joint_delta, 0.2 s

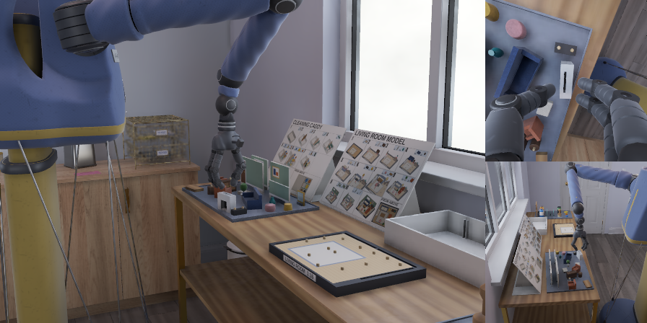R joints 101 18 -127 128 -58 -8 -11, 503 -49 109, -3 -2 -100, -91 -40 4, 36, tips 0 -30 176, 15 29 178, -15 29 178. Torso joints 812. Base. Camera 196 -1858 508, 19 96 -18, 98 -20 -2

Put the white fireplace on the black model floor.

R482498493489504485490501t500500500i500500500m500500500
